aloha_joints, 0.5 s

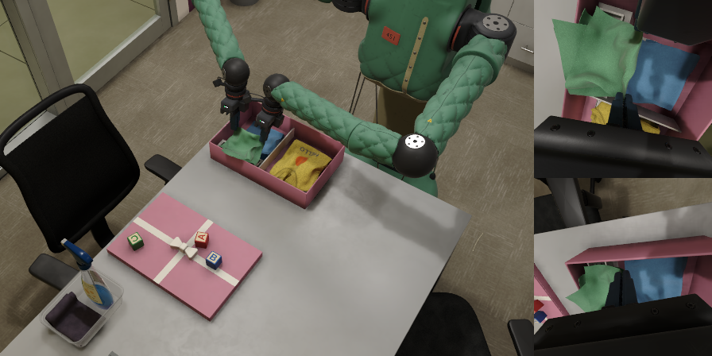R joints 82 78 -94 131 -106 71 141, 591 -375 852, 20 8 -98, -98 -7 -21, 2. L joints 89 5 -100 108 72 -79 21, 583 -261 856, 21 -9 -97, -97 -10 -21, 4. Torso joints 609. Base. Camera 1670 473 2324, -51 -34 -79, -56 83 1
[1.555, 0.081, -1.740, 1.887, 1.257, -1.380, 0.371, 0.03, 1.434, 1.358, -1.644, 2.282, -1.858, 1.247, 2.454, 0.02, 0.609, 0.000, 0.000, 0.000]

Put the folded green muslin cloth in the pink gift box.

[1.546, 0.069, -1.769, 1.932, 1.243, -1.368, 0.407, 0.06, 1.399, 1.399, -1.657, 2.340, -1.890, 1.226, 2.494, 0.00, 0.606, 0.000, 0.000, 0.000]
